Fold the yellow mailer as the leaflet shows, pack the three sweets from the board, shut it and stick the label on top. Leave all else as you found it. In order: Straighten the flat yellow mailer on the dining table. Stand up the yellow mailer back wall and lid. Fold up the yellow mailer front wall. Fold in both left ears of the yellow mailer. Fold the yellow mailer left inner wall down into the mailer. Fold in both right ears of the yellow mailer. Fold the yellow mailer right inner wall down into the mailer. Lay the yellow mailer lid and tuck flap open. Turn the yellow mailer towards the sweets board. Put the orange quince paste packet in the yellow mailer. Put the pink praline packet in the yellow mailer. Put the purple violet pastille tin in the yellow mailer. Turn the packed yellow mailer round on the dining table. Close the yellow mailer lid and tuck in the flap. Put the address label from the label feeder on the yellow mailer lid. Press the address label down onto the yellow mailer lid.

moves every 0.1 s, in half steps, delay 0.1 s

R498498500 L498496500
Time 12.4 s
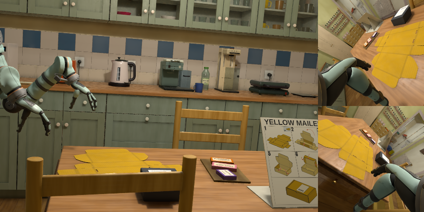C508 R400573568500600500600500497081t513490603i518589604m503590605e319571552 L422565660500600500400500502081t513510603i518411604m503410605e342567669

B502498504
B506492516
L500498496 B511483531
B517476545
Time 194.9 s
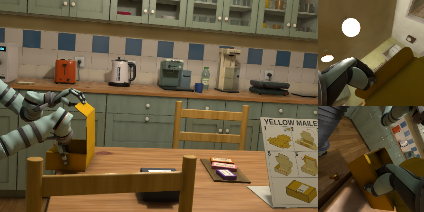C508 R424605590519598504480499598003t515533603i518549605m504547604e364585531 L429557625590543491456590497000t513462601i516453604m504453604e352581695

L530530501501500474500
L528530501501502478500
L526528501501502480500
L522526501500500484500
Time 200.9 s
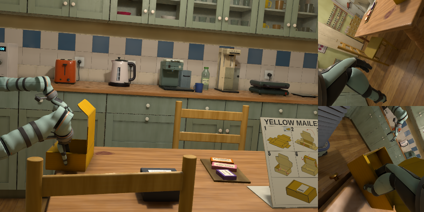C508 R424605590519598504480500598003t515533604i518549605m503548604e365585531 L381593732501597522400500504072t512503604i518419605m503419605e286559741

L500496498e546626427
Le558612416
L500496498502498500500e571598406
Le581584398
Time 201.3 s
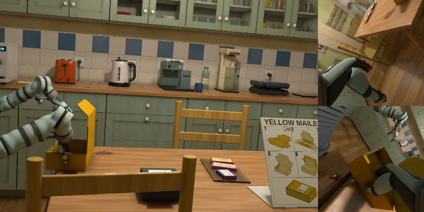C508 R424605590519598504480500598003t515533604i518549605m503548604e364585531 L381593732501598522400500504072t512503604i518419605m503419605e295587725

Le591566392
Le599546387
L498496500e605524385
Le607502389
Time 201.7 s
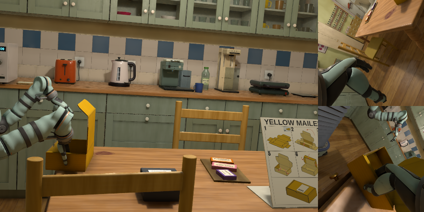C508 R424605590519598504480500598003t515533604i518549605m503548604e364585531 L381593732501598522400501503072t512503604i518419605m503419605e314602701

Le605484397
Le599468409
Le588456420
Le578448432
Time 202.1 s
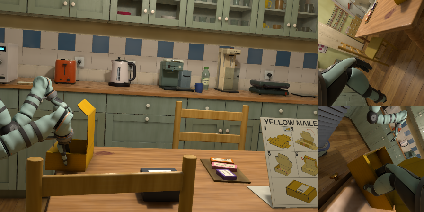C508 R424605590519598504480500598003t515533604i518549605m503548604e364585531 L381594732501598522400501504072t512503604i518419605m503419605e337599678

L496494500e555458454
Rt502528485m501492495 Le527480481
hold
hold
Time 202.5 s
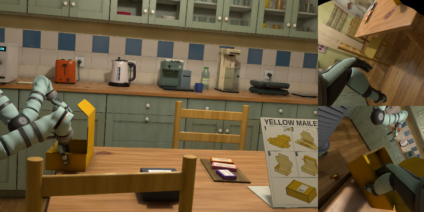C508 R424605589519598504480500598003t515533604i518549605m503548604e364585531 L381593732501597522400500504072t512503604i518419605m503419605e349591667

hold
hold
L498490508502498498500
L499476528506492492500e481514533
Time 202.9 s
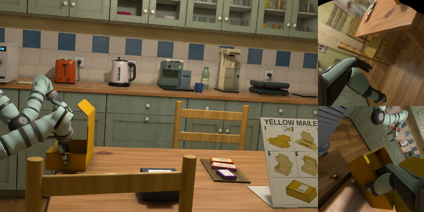C508 R424605589519598504480500598003t515533604i518549605m504548604e364585531 L381593732501597523400500503072t512503604i518419605m503419605e349591668

L499458550512486484500e458530569
L500440562517484480500e435538598
L504432556519488479500e413534622
L511438532517496480500e386524633
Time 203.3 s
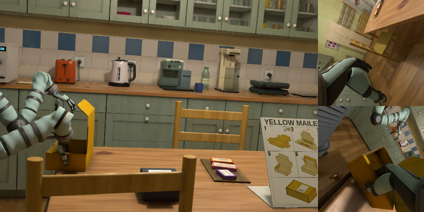C508 R424605589519598504480500598003t515533604i518549605m504548604e364585531 L382583744508594533401511493072t512503604i518419605m503419605e342595681

L516462498508506488500e368506636
L515502468498514500500e362484626
L505540450488518510500e371466608
L490566444482514517500e388454589
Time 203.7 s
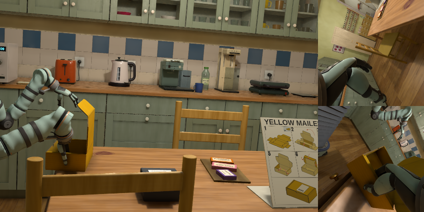C508 R424605590519598504480500598003t515533604i518549605m504548604e364585531 L386579742513592536401515499072t512503605i518419605m503419605e315597710

L477572449479510521500e414452566
L475556463481506519500e445460541
L483530480488502512500e473478519
Le494492506
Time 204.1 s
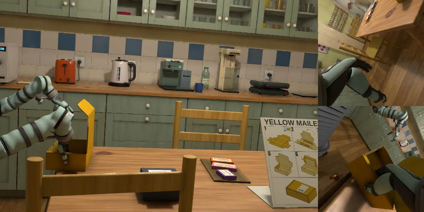C508 R424605590519598504480500598003t515533604i518549605m504548604e364585531 L381593732501597524400500503072t512503605i518419605m503419605e296587725

hold
L498496498
hold
B500501499
B502507493
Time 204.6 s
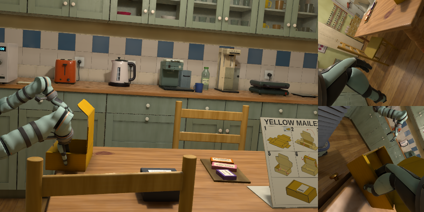C508 R424605590519598504480500598003t515533604i518549605m504548604e364585531 L381594732501597522400500503072t512503605i518419605m503419605e294586726

B506517483
B509527473
B512536464
B515543457
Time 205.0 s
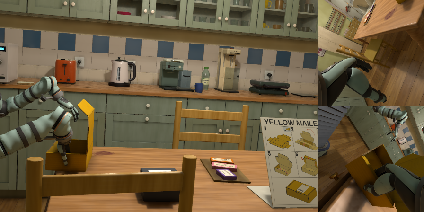C508 R425605589519598503486500599003t514533604i519549605m504549604e362585534 L391593734502597523400500510072t512503605i518419605m503419605e302586732

B518549450
B520554445
Rt505527485i498481491m500489495 B521559441
B522561438
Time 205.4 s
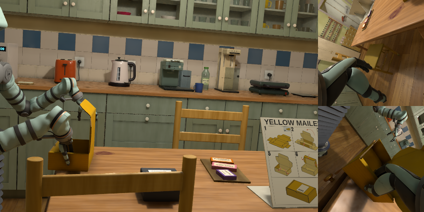C508 R426605590519598500502500600004t512533604i519548605m504550604e356585544 L416593738506597522403500526072t512503605i518419605m503419605e326586749

B523561437
B523561438
B522559441
B520554445
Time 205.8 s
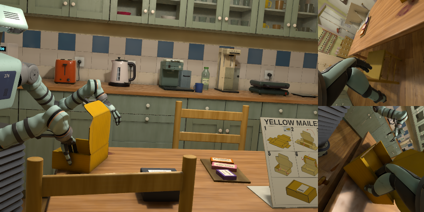C508 R429605590519598496521500598004t513533604i517548605m504549604e351585559 L447594738510598520410500544072t512503605i518419605m503419605e361586766

B518549450
Rt506528485 B515542457
B512534465
B509526474
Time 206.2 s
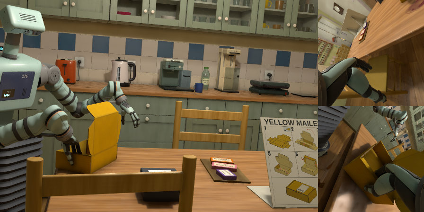C508 R430605590518598493535500594004t513532604i517548605m504549604e348585571 L470594733512598518417500556072t512503605i518419605m503419605e391586774

R496496498 B505517484
L496494498 B502507493
B500505493
B500511485
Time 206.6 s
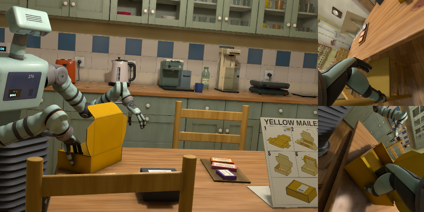C508 R431605590517598493539500592004t513532604i517548605m504549604e348585576 L477594731513598518420500560072t512503605i518419605m503419605e402586776

B500521473
B501531461
B501539451
Rt506528484 B501546443
